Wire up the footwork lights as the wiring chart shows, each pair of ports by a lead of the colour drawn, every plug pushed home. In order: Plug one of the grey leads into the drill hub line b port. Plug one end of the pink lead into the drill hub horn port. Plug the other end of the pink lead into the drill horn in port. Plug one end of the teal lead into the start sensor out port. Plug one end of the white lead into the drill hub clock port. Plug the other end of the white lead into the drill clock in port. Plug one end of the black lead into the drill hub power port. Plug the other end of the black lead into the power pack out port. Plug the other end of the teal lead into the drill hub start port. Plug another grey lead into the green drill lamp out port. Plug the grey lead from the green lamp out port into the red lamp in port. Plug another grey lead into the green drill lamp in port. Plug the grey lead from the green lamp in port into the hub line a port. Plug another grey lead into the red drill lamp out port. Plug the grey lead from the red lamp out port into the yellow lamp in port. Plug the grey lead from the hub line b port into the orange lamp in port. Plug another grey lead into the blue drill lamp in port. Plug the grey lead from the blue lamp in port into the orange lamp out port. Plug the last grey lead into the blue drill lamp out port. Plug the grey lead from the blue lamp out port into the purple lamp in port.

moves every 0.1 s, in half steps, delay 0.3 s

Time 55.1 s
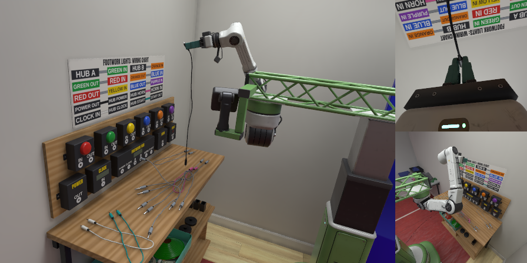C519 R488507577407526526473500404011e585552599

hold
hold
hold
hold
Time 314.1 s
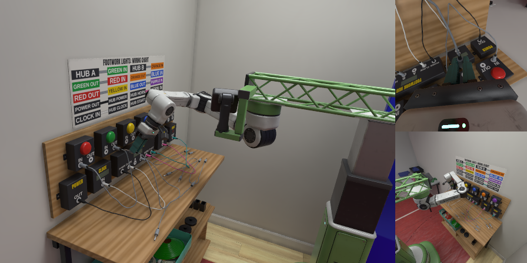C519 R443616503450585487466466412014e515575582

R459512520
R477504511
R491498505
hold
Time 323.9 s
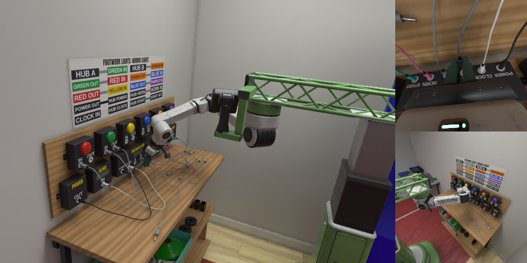C519 R444661562461591516464501407014e532576594

hold
R497500501
R494500504
R489500504
R489498504
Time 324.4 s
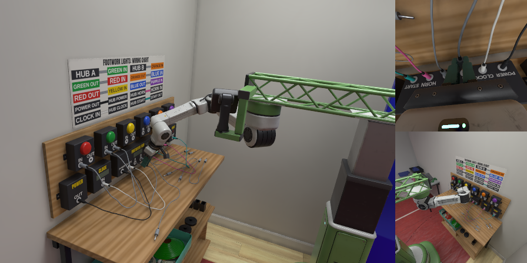C519 R444662562460591516464500407014e531576593

R488498506499500502500
R488498506
R483500507
R481500507
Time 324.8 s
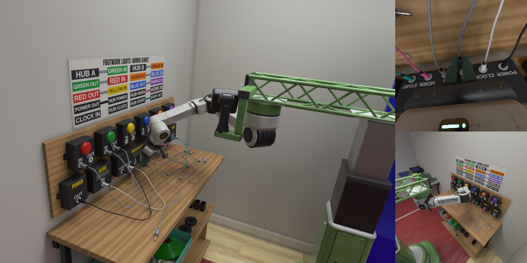C519 R442662563461591516464500407014e530577593

R480500508
R479500507
R476500508
R476498508
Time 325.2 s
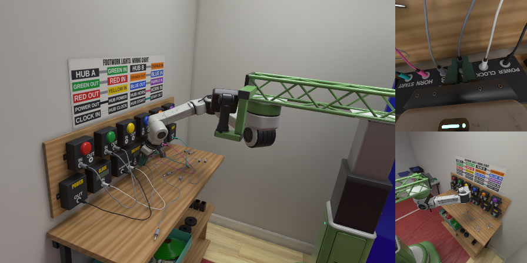C519 R439662564460590515464500407014e529578592

R472500511
R479500507
R487500505
R487500505
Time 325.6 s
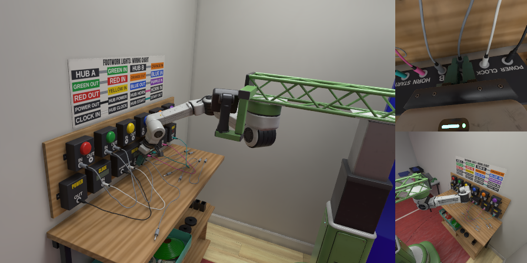C519 R435662565461591515464500407013e527579591

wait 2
R492500503501500503517
R497500501
hold
R500500500501500503500
hold
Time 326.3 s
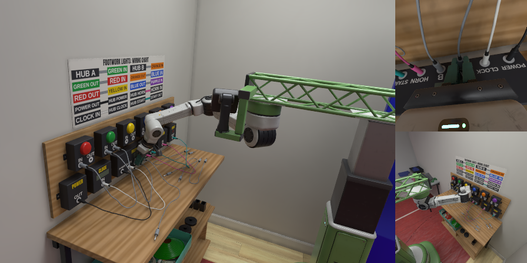C519 R434662566462591515464500407014e526579591

hold
hold
hold
hold
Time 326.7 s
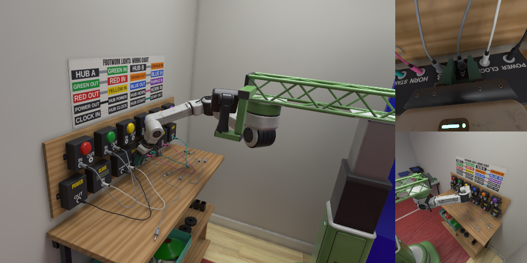C519 R434662566460591515464500407031e526579591

R506492496
R514482494
R533466487
R553458481
R577454470500502500500
R594458466500508500500e550452515
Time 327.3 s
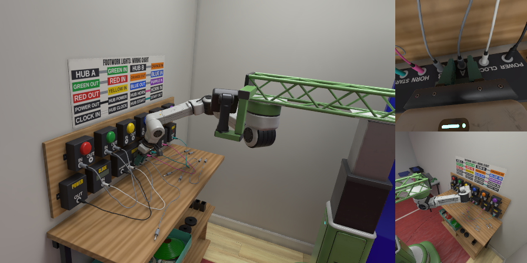C519 R435661566460590515464500407031e527578591

R603462470500528500500e542452509
R603468481498550499500
R595476492499576497500
R586484502499594497500
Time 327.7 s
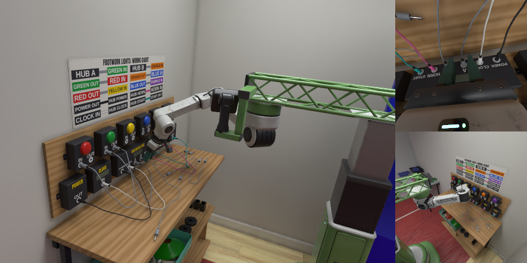C519 R450652560460590516462500408031e536568595

R577494506501604498500
R571500510501608498500
R566504510501608498500
R564506511501606498500
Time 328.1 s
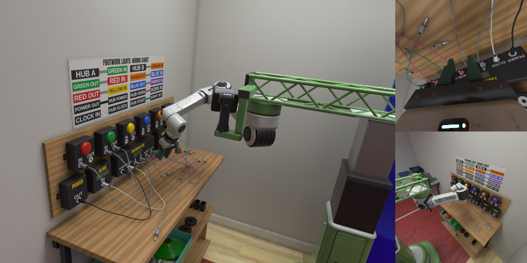C519 R470646558473591532423499437031e538560593

R563508508501606498500
R562508505500606500500
R558508504500606500500
R554510504501606498500
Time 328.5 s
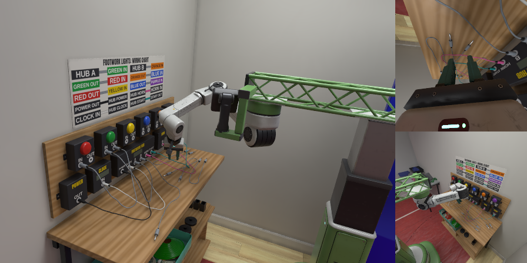C519 R484647560503591542400500508031e534562591

R547516505501606498500
R537520507500606500500
R524524510500606500500
R514526511500604500500
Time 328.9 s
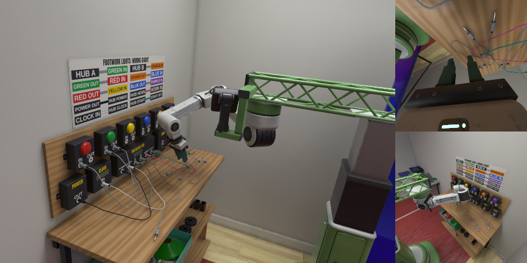C519 R496649561532591528434500575031e537567594

R504526515500604500500
R496526518500606500500
R490526522500606500500
R486528524500604500500
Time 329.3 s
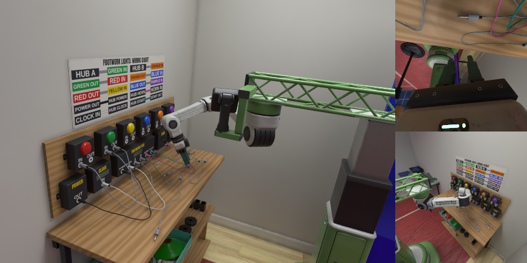C519 R502654563542591498504500600031e546574600

R483528525500604500500
R481528526502604501500
R478528527502600501500
R475530528500592500500e557526505
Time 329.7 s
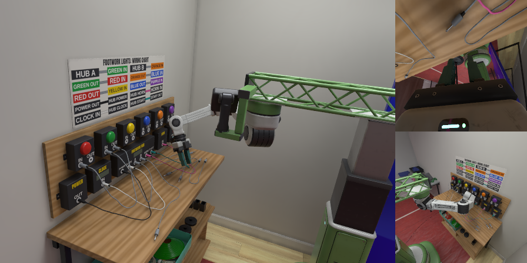C519 R500659567530590469572500569031e559580604

R477526524500570500500e540524504
R482520518500546500500
R491510509500524500500
hold
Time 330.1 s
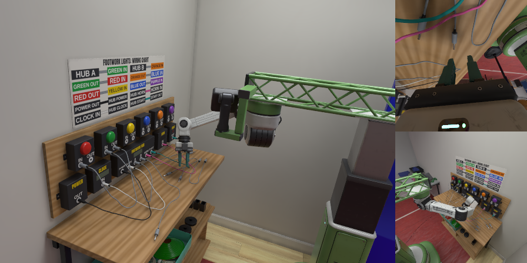C519 R495665573502591458600499504031e572585605

R500500500
hold
hold
R500512500
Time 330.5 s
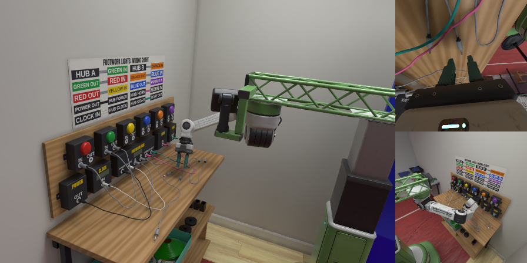C519 R493668575493590458598499482031e575588605

R500526500
R501546498
R501558498
R503558499502500501500
R500546500502500501470
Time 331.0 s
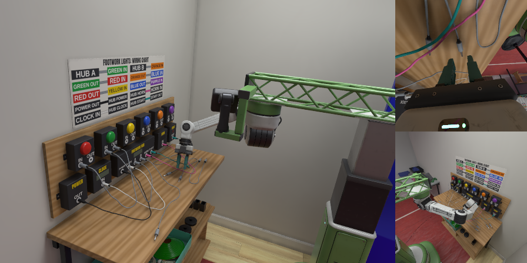C519 R493671575493591458598499482031e574589605

R500528500
R500516500
hold
hold
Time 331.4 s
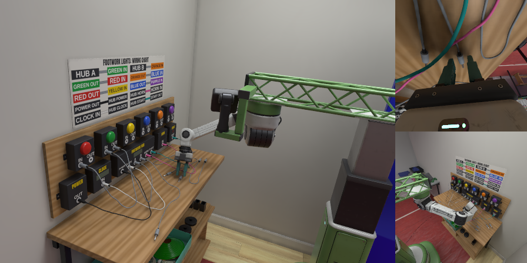C519 R493681575493591458598500482031e573596605

hold
hold
hold
hold
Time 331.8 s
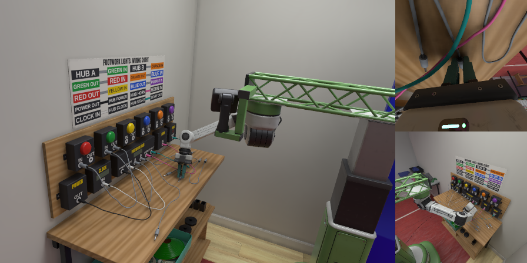C519 R493684575493591459598500482015e573597605

hold
R500484500
R501466498
R499442493499498502500
R498428481
R498424453498494499500
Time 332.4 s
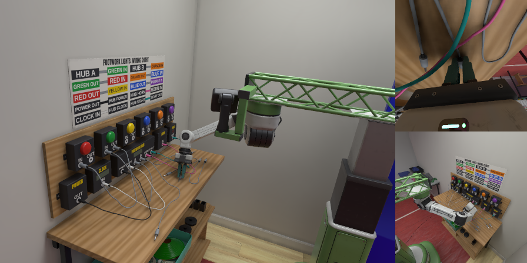C519 R493684575493591459598500482014e573597605

R499432424496490500500
R498440408494480499500
R499444411494466499500
R503442435496442500500
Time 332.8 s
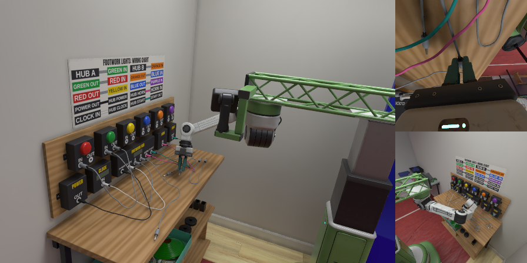C519 R493670571493591458599500484014e574588605

R508440464496422500500
R511436487495406497500
R512436499495396496500
R510434507497392496500
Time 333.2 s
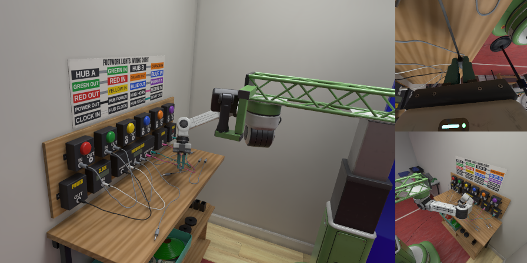C519 R493658554504589455600500510014e566582605

R510434511497392496500
R509434513497394496500
R506434514500394496500e440440464
R503436517502392496500e448426460
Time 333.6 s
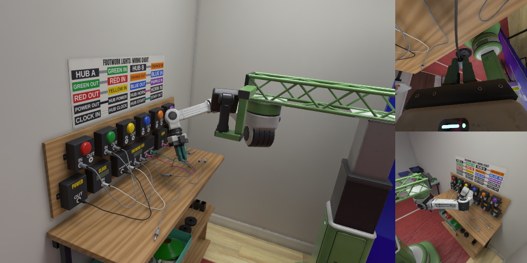C519 R495644552535588467569500573014e550575601

R499434515502392496500e461428461
R498434514500392496500e476438466
R495434515503392495500
R493434514504394495500
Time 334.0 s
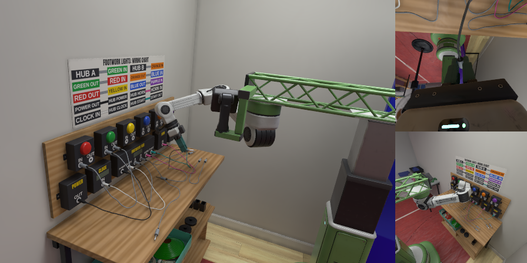C519 R496631555550586501498500600014e538563594

R490434511504394497500
R489436508504394497500
R488436507504394497500e554468508
R487434505503394499500e570482521
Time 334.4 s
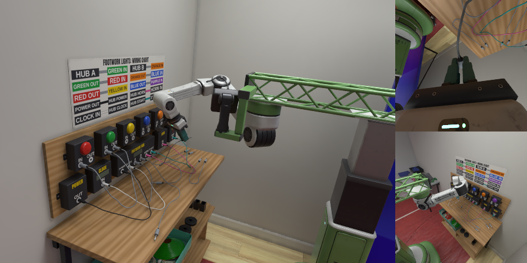C519 R496619558540585534435500576014e536551588

R486434502504394500500e586492528
R486434498504392502500
R487434496504394502500
R488422497507406503500
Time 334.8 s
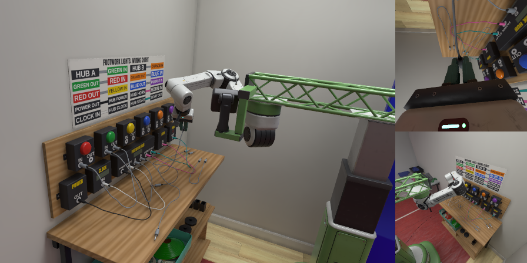C519 R493604560500583555400500500014e546543589

R489408495510420507500
R491388496510438511500
R493376497510456516500
R495378497510470516500
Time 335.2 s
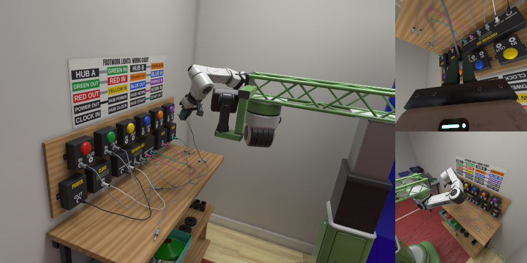C519 R490589559460581543426500433014e567547596

R495388497508478515500
R495404497506482512500
R495418497506484512500
R496426498504486511500e494498499
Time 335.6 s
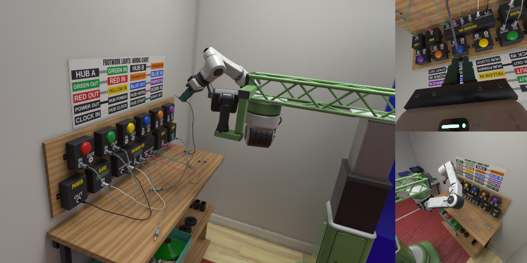C519 R489564558439573531454500411014e577549597

R496426498504486511500e494498499
R496426498504486511500
R497424496504486511500
R497420496503486512500
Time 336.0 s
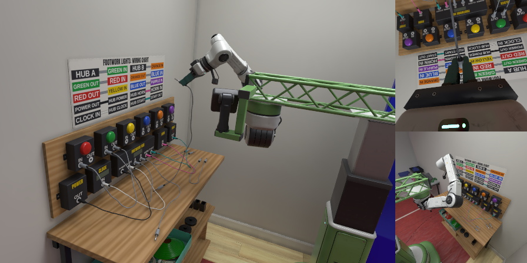C519 R488546558430566526465500406014e578547596

R496416498502484514500
R497406496504482515500
R497404496504482515500
R497422496503486512500
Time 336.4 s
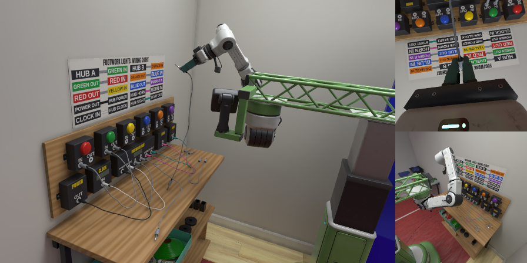C519 R487530558423560520475500403014e577545595

R498446499502490510500
R499472497
R501490498499498502500
hold
